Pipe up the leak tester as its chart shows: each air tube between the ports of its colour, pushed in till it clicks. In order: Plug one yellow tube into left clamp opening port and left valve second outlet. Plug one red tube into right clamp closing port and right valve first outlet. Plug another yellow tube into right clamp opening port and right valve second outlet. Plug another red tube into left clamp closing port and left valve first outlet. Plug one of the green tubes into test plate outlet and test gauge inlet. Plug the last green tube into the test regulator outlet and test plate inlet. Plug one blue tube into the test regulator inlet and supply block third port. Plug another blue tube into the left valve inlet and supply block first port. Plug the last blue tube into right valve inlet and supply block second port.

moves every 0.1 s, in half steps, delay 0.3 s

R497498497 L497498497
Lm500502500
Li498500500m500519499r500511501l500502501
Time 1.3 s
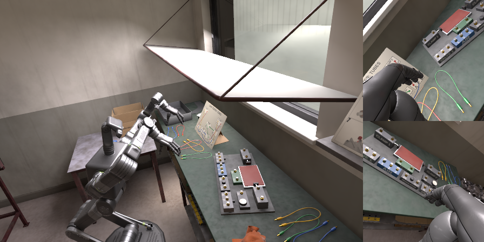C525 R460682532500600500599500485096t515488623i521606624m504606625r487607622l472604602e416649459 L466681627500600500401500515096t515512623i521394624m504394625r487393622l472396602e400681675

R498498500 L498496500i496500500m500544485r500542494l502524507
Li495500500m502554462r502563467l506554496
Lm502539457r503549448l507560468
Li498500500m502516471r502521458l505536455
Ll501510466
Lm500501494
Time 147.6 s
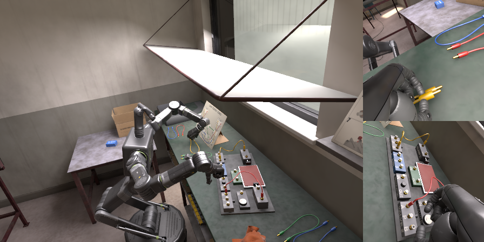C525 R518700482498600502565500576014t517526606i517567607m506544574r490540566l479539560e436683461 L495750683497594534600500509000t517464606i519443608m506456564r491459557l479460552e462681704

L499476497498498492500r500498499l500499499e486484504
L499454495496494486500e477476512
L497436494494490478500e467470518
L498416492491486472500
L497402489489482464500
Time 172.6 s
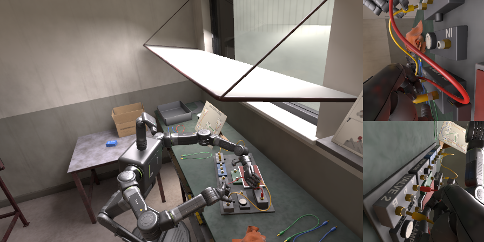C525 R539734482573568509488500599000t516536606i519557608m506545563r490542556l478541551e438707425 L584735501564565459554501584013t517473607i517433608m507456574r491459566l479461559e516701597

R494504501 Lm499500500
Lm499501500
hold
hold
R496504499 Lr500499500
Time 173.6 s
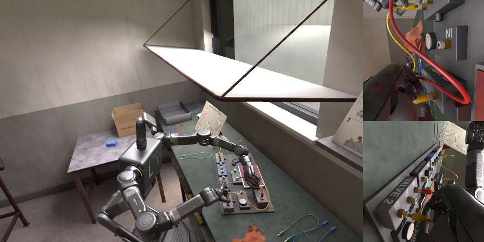C525 R538735482573568509488500599000t516536606i519557608m506545563r490542556l478541551e437707425 L584735501564565459553500584013t517473607i517433608m506457574r490460566l479461559e516701597

R495538497
R498530498 L500500500i500501500m500500499r500499501
R501528496
hold
hold
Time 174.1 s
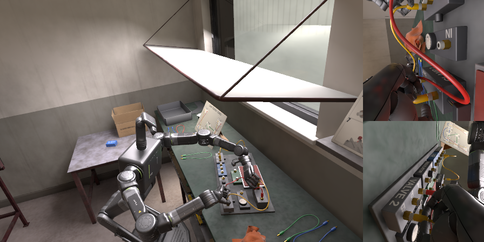C525 R537737482574567509488500599000t514536605i518558608m506545563r490542556l478541551e437709425 L584735501564565459554500584013t517473607i517432608m507457575r489460566l479461559e516701597

R500526498
Lr501500501
hold
hold
R498514500e502494500
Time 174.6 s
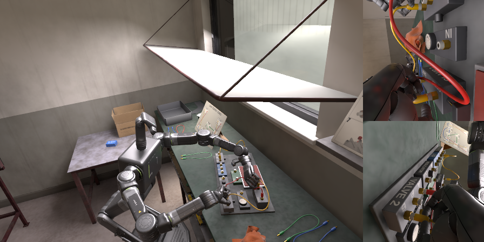C525 R538738482574567510488499599000t514536604i518558608m506545563r490542556l478541551e437710425 L584735501564565459553501585013t517473607i517433608m507457574r490459566l479461559e516701597

R498502502 Li500499500r499500500
R498498502
R500494502
R500496502 Lm499499501
R498500502t504515492i503484490
Rt501506497i501494497
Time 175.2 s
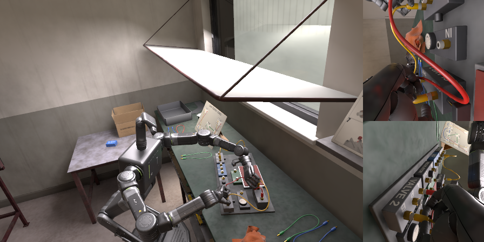C525 R538738482573568509488500599000t514536605i519558608m506545563r490542556l478541551e437708425 L584735500564565459554501584013t517473607i517433608m507457574r490460566l479461559e516701597

Rt499500500i500501500
Rt500499500
Rt500498501i500502500 Li500501500
Rt500497501i500502499
Rt500493500i499507499m500500502r500499501l500499501
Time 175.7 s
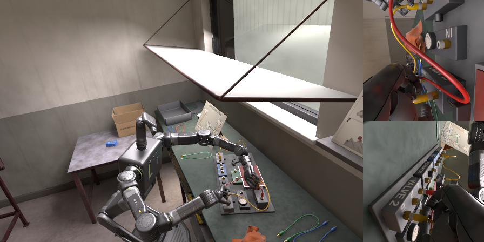C525 R537737482573568509488500599002t514535605i519559609m506545563r490542556l478541551e437708425 L584735501564565459553500584014t517473607i517432608m506456574r490460566l479461559e516701597

Rt502490502i499508500m500499505r500497503l501498503 Lm500500501
R500498502t502494501i499505500m500500506r500499506l500498505
Rt502499500m500500506r500499505 Lr501500500
Rm500500505l500500502
Rt501501500m500499504r500500502l501500502 Lm501500500
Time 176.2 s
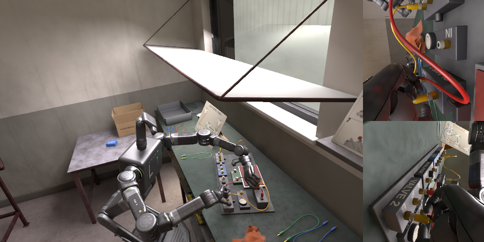C525 R537738482573568509488500599016t516525607i518567608m506544568r490540560l479539554e437708425 L584735501564565459554500584013t517473607i517433608m506456574r490460566l479461559e516701597

Rm500499504r500500502
Rr500500502l500500502
Rm500500503r500500502l500500502 Lr499500500
Rr500500502
Rl500500501 Lm499500500
R494494499m500501502 L495496505
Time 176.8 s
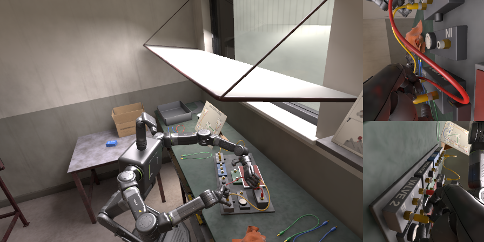C525 R537738482573568509488500599013t517527607i517567608m506543574r490540565l478539558e437708425 L584735500564565459554500584013t517473607i517433608m507456574r491460566l479461559e516701597

R481486494 L490490510r500500501
R466472487m500501502 L483480521
R449458481m500501500 L475470529e501476543
R436446474500502502500m500500499 L465460539e498466559
R423436469498506508500 L454450551e495462571
R425436469497514514500 L446442560496498507500e486460583
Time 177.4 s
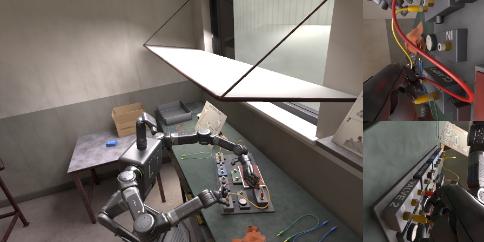C525 R533734480573568509488500599014t517527607i517567608m506544576r490540566l478539559e431706422 L582733503564565459553500585013t517473607i517433608m506456574r490460566l479461559e517698603

R432440473495524523500m500500499 L443436567490490518500
R448450475496532528500 L450434561485484530500
R463452474498538530500 L465434548481482539500
R470454469498542528500 L479430530481482543500
R475452464498548528500 L490424518480482545500e491476514
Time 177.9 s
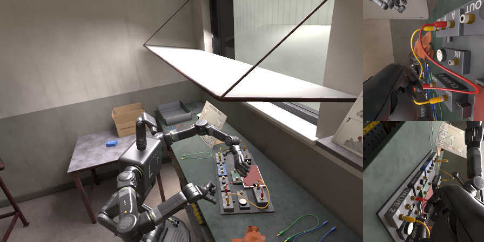C525 R516720472565576499500501600014t517527607i517567608m506544575r490540566l478539559e418697417 L570720516562567459549508587013t517473607i517433608m506456574r490460566l479461559e513688624

R475452462499554524500e495454505 L496424511482482543500
R477452462502556521500 L498430510483486539500
R477454464503558515500 L498440508485488532500
R479458465505558513500 L500456510488490526500
R477456464507558508500 L500466510491494521500
